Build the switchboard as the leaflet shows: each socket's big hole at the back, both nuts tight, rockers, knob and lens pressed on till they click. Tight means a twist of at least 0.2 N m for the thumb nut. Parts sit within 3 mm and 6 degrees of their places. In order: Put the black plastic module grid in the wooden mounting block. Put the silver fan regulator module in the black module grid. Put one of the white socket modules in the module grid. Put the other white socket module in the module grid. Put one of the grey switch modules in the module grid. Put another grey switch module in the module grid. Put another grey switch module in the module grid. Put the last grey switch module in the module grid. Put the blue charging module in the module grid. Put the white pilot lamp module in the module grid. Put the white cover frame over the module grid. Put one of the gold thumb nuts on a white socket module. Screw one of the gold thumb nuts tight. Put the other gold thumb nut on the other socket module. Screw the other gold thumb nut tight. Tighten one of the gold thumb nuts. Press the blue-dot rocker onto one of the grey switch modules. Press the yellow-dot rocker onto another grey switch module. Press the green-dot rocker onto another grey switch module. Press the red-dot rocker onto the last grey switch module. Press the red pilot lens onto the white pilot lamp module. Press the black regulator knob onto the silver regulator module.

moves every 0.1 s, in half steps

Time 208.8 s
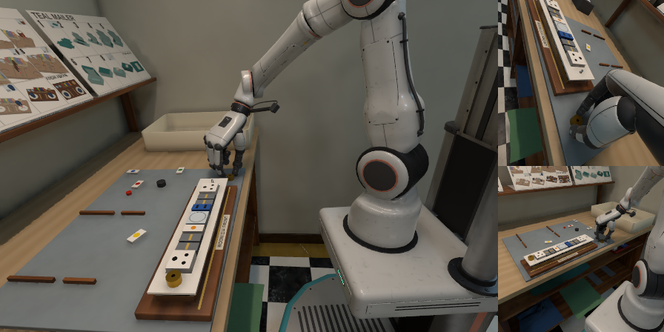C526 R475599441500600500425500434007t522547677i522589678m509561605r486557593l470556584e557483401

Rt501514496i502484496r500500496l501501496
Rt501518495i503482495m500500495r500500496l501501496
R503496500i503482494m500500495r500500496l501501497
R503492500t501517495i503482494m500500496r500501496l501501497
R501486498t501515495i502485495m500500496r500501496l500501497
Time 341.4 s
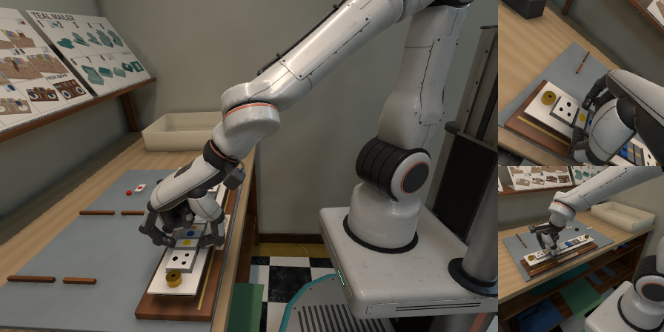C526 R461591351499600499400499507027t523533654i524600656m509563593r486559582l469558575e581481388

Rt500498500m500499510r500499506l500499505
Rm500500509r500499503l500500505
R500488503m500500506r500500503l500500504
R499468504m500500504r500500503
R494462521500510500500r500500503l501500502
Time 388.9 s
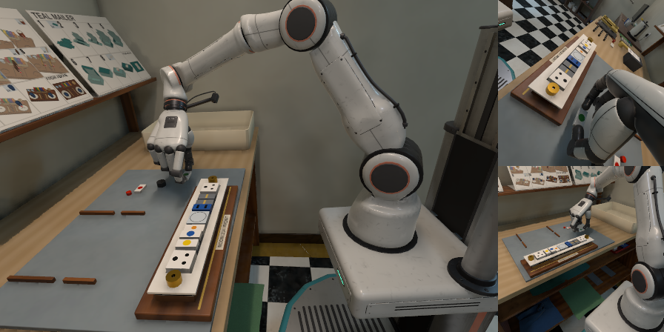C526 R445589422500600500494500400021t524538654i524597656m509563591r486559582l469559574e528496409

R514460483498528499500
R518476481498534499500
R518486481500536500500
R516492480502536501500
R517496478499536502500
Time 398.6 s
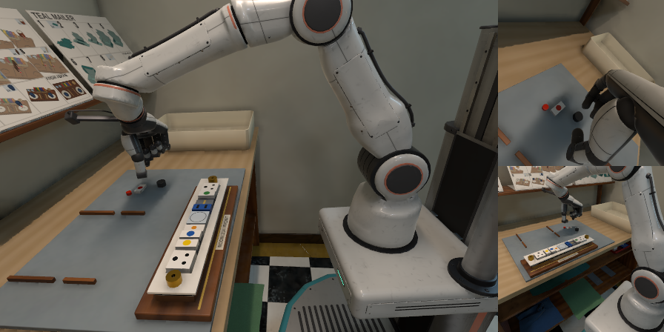C526 R415584424501600500484500599028t523532654i524601656m509562605r486557594l470555585e527493388

R456502527502534501500
R457510525502534501500
R461522523500532500500
R474542517500520500500
R486554512500512500500
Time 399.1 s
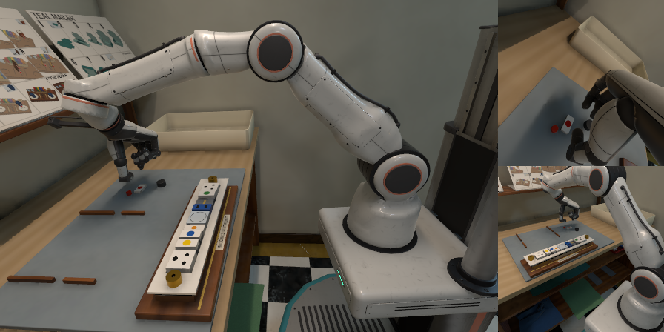C526 R405591430501600500510500599028t523532654i524601656m509562605r486557594l470555585e509507390

R495552503
R500540500
R503520500
R503504500
hold
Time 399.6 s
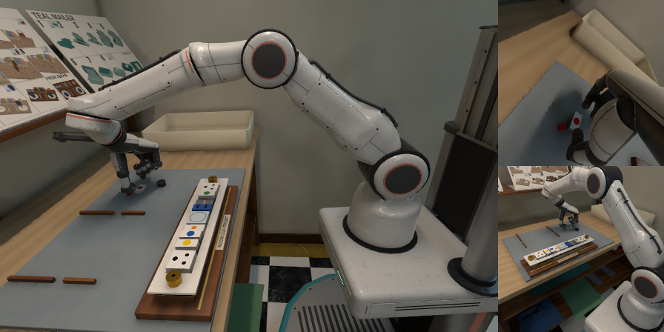C526 R405599430500600500512500599028t523532654i524601656m509562605r486557594l470555585e506510390

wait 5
R503496500
hold
hold
hold
R502510501
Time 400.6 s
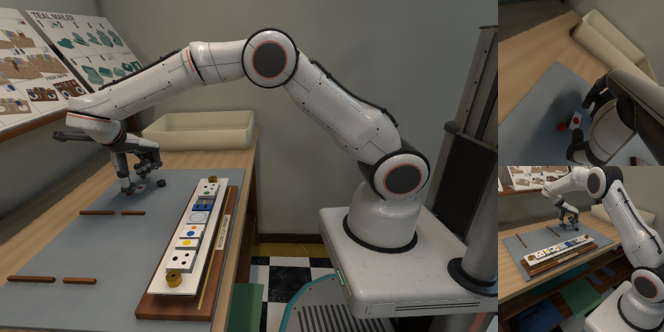C526 R405598430500600500511500599028t523532654i524601656m509562605r486557594l470555585e506510390

R504522501
R504526501
R502522501
R502516501
R503510500
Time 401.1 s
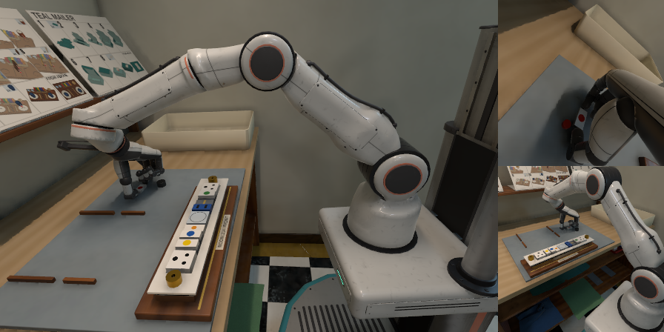C526 R405604430500600500511500599028t523532654i524601656m509562605r486557594l470555585e505511390

R503504500
hold
Ri499501501
R501502498500500500500
hold
Rt501505500i500498501
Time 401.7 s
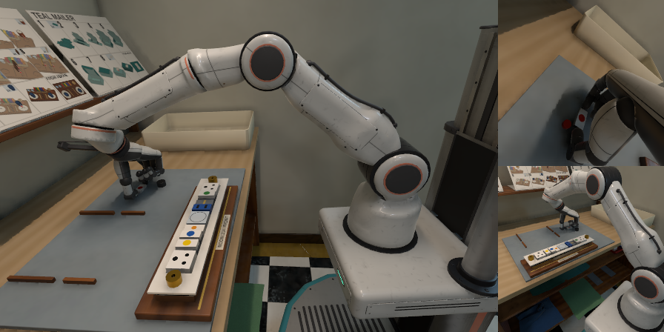C526 R405604430500600501511499599028t523532654i523601656m509562605r486557594l470555585e505511390

Rt501507500i500496501
hold
Rt500503500i500495500
Rt500499500i500499500
Ri500498500m500500499r500500499l501500499
Rt500501499i500497499m500499495r500500496l501500496
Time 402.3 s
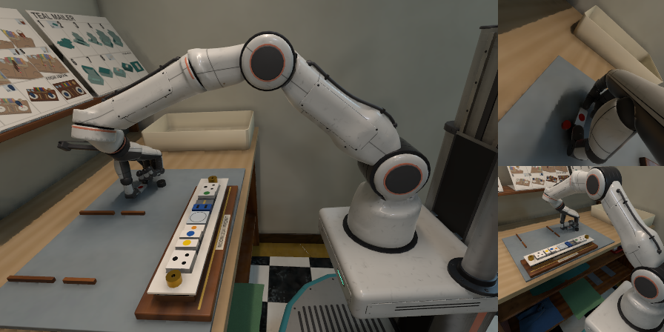C526 R405604431500600501512499599022t524538654i524599656m509562605r486557594l470555585e505511390

hold
Rt500502499i501496499m500500495r500500496l501501496
Rt500502500m500500496r500500496l501501496
Rm500500496r500500496
Ri500497500m500500496r500501496l500501497
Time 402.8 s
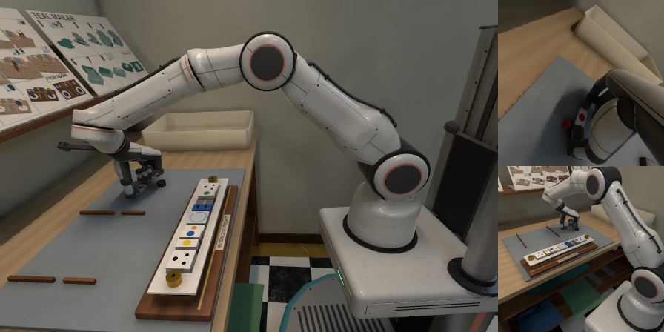C526 R405605430500600501512499599020t524538654i524598655m509562597r486557587l470557578e505511390

R501498498m500500496r500501496l500501497
R501494498m500501497
R503486500t500502499m500502498r499502498l500501498
R503478500t500503499i500497499r499502498
R503472500
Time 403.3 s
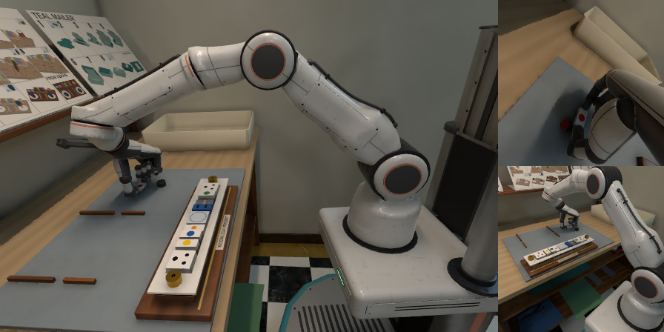C526 R405603430500600500511500599021t524538654i524597656m509563592r486559583l469558574e506510390

R502468501m500500499r500501499
R502456501
R503446500
R512438491500492500500
R522438484500484500500
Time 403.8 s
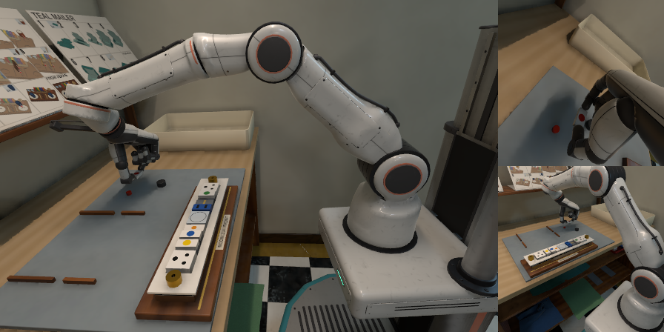C526 R406590429500600500509500600021t524538654i524597656m509563591r486560582l469558574e510506390

R536454477500474500500
R543478471500466500500
R547494469500464500500
R547496469500464500500
R549498467500464500500
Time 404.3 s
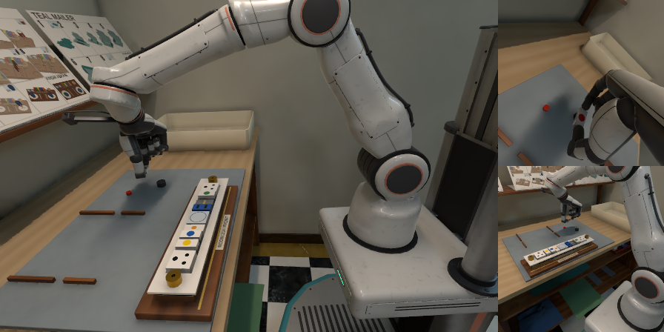C526 R417584422500600500478500598021t524538654i524597656m509563591r486560582l469558574e529492387

R549498467500464500500
R549498467497464500500
R547496469497464500500
R547496469498464499500
R547498469500466500500
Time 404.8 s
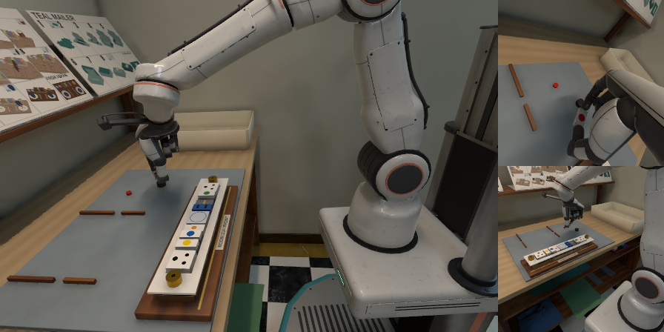C526 R430584413500600500446500584021t524538654i524597656m509563591r486560582l469558574e549484386

R547498469500464500500
R549498467497464500500
R547496469497464500500
R549498470498464499500
R546498470498464499500
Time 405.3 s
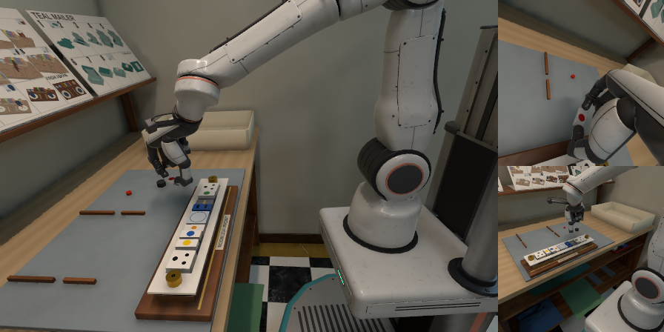C526 R442584404500600501421499561021t524538654i524597656m509563591r486560582l469558574e567481385

R547498469497462500500
R546498470497464500500
R547498469498464499500
R546498467498464499500
R545498469497464498500
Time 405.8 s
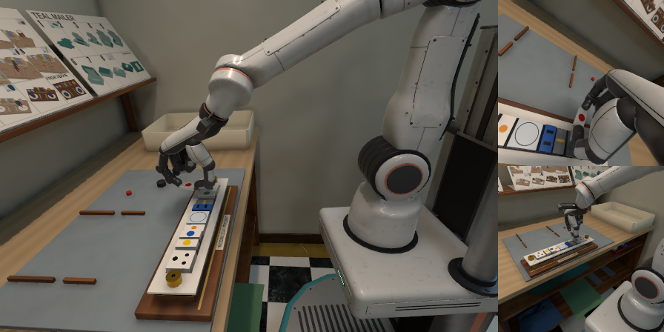C526 R455584395499600502404499529021t524538654i524597656m509563591r486560582l469558574e584481384

R542500472497466498500
R537504476496470499500
R524514483496482499500
R512524491498492499500
R502518497
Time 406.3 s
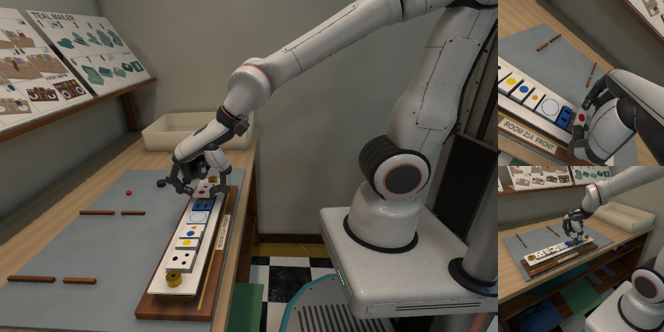C526 R463586390499600501400499508021t524538654i524597656m509563591r486560582l469558574e592483383

hold
R499498502497500500500
hold
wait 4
R500500500
hold
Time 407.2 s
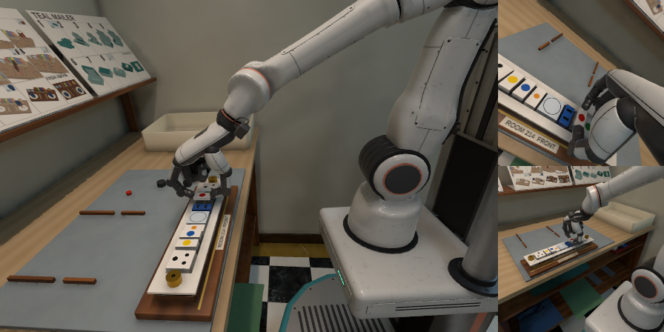C526 R463588389500600500400500507021t524538654i524597656m509563591r486560582l469558574e591483383

hold
hold
R503502500500498500500
R504504501500496500500
R504506501
R502506501
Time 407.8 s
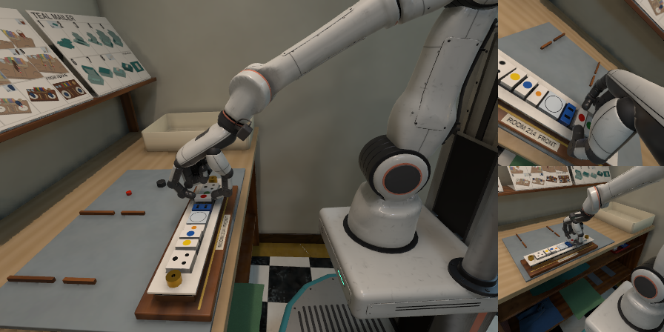C526 R464589389500600500400500505021t524538654i524597656m509563591r486560582l469558574e591483383

R502508501
R502508501
R500510500
R500510500
R500510500
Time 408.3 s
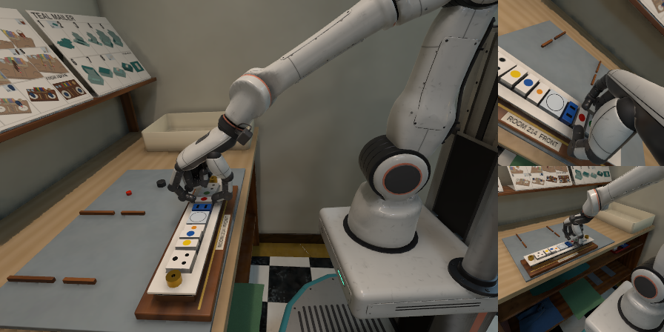C526 R464591389500600500400500505021t524538654i524597656m509563591r486560582l469558574e590482383

R502510501
hold
hold
R503502500
R503498500t501503500i500497500
R500498500
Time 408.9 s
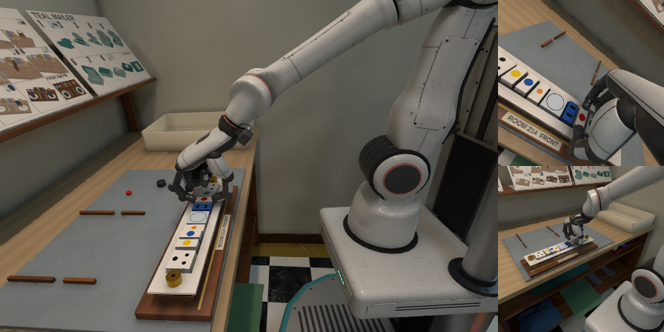C526 R464591389500600500400500505021t524538654i524597656m509563591r486560582l469558574e590482383

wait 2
Rt501502500i500498500
Rt500501500i500499500
Rt500499500i500501500
Rt500499500
Rt500498500i500502500
Rt500497500i500503500
Rt500497500
Rt500497500m500499504r500499503l500499502
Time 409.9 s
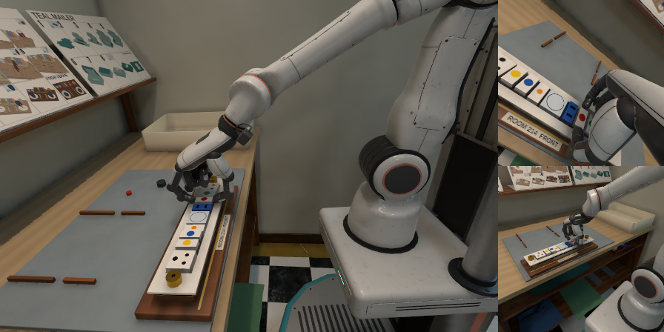C526 R464591389500600500400500505027t524534654i524601656m509563591r486560582l469558574e590482383

Rm500499508
Rm500499510r500496505l501498508
R502496501m500500508r500496505
R502484501t499499501m500500505r500498505l501499505
R500472500m500500503l500500503
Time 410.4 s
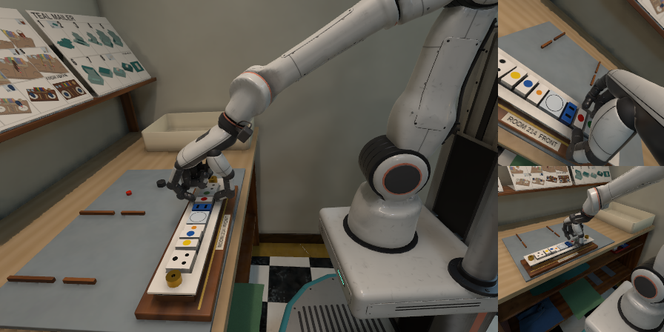C526 R464589389500600500400500505028t523532655i524601656m509562604r486555590l470556583e591483383

R500468500r500501502l500500502
R500470500r500501502
R500480500r500501502
R500494500501500498500m500500501r500501502
Rr500501502
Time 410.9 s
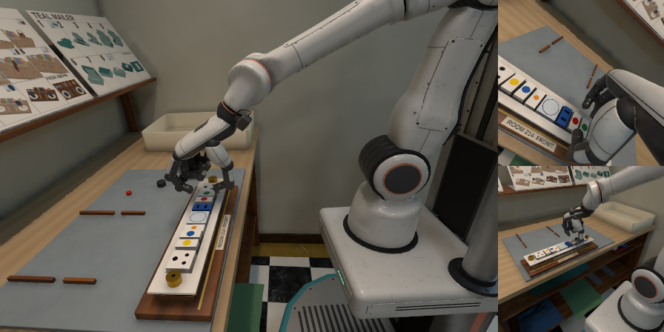C526 R464584389500600500400500505029t523532655i524601656m509562605r486557593l469556584e593483382

hold
R498498503t501506500i500497500
R483498512500506500500t501508500i500492500
R464500520500514500500i501490500
R440500531500520500500i501495500
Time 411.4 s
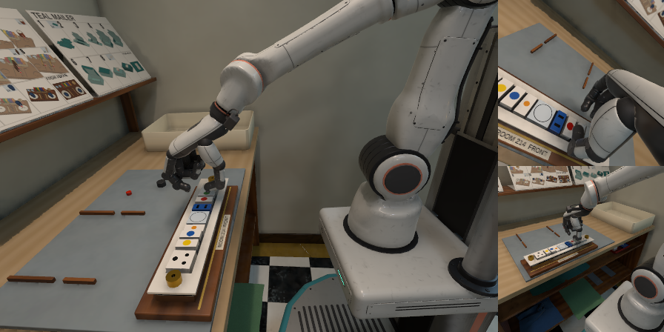C526 R458584392501600500401501512017t524539655i524592656m509562606r486557594l469556584e589482383

R421500542500526500500i500496500
R411500549502532501500t500501500i500498500
R406500551502534501500t500502500
R405498553502534504500t500500499
R405500553503534502500t501502499i501496499m500500497r500500498l501500498
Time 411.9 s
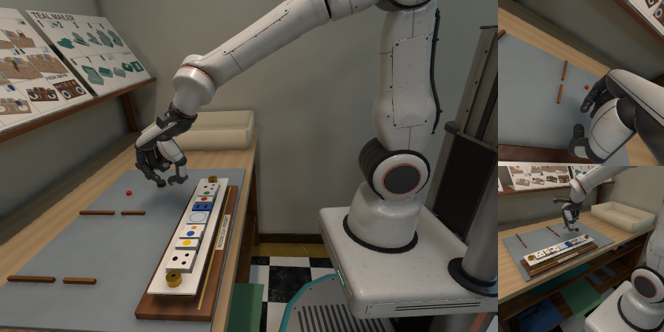C526 R433584405501600499409502541014t524541654i525590657m509562605r486557594l470556584e563481386

R406498551503532502500t501500500i500499500m499500500r499500500l501500500
R406498551503532502500t500503499i500498499m500500499r500500499l500500499
R408498552503534502500t500502500i500502500m500500502r500500501l500499501
R408500552503534502500i500501500m500500501
R411508549503532502500
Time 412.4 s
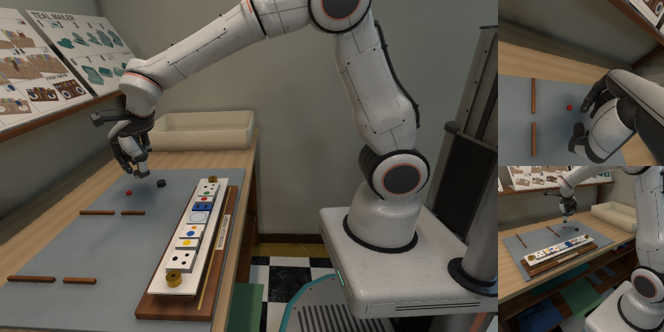C526 R408585419502600499426502567011t525543654i525590656m509562605r486557593l470555584e536488390

R423518544503528502500
R448538530503520502500
R475552516
R493550505502502504500
R500542503502502504500
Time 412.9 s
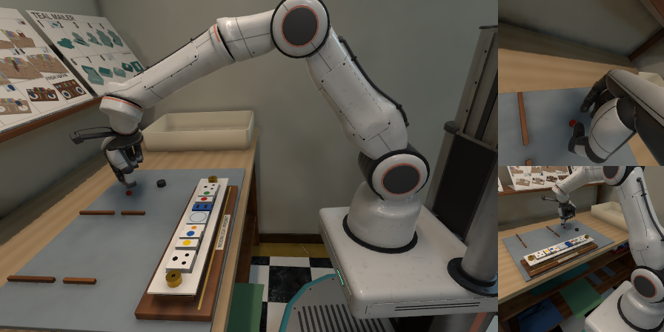C526 R398596424501600499434501575011t525543654i525590656m509562605r486557594l470555584e520497392

R502524501
hold
hold
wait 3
R503498500
hold
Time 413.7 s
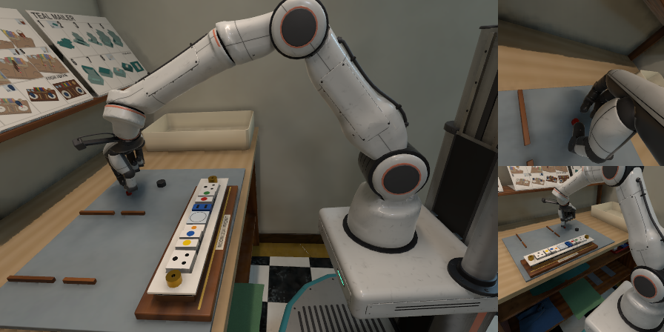C526 R398598424500600500434500576011t525543654i525590656m509562605r486557594l470555584e520498392

hold
R504508501
R504520501
R504524501
R503520500
R503514500
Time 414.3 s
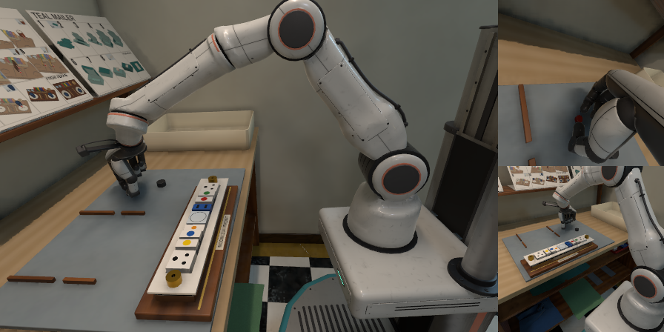C526 R398603425500600500434500576011t525543654i525590656m509562605r486557594l470555584e519499392

R502508501
R502504501
hold
hold
hold
Rt500505500i500496500
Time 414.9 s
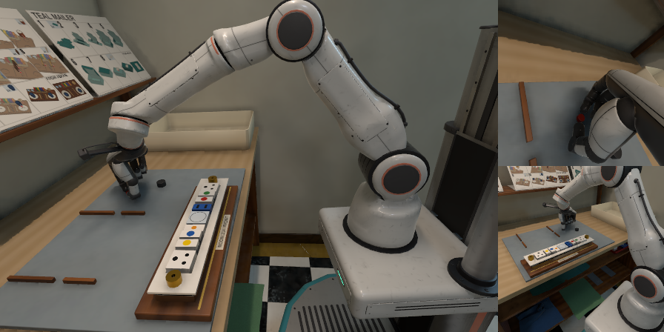C526 R398604425500600500434500576011t525543654i525590656m509562605r486557594l470555584e518499392

hold
Ri500495500
Rt500502500i501495500
Rt500502500i501495500
Rt500503500i501495500
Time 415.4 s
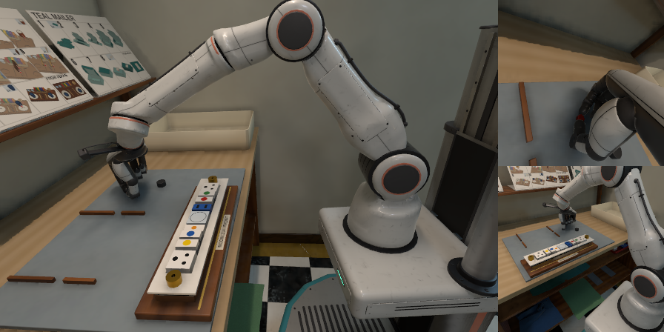C526 R398604425500600500434500576002t525549655i526583657m509562605r486557594l470555584e518499392

Rt500499499i500499499
Rt500502498i500498498m500500497r500500497l500501498
Rm500499495r500500496l501501496
Rt500504499i500497499m500500495r500500496
Rm500500495r500500496l501501496
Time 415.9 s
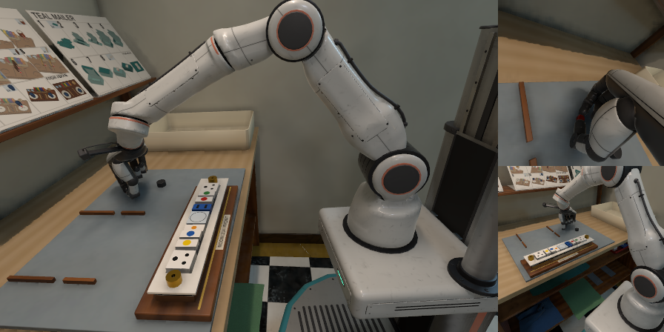C526 R398604425500600500434500576001t524549654i526582656m509561600r486557590l470556581e518499392

Rm500500496r500500496l501501497
Rt501503499m500500496r500501496l500501497
R501496498i501496499m500500496r500501496l500501497
R501492498m500501496l500501497
R502486501r499501497
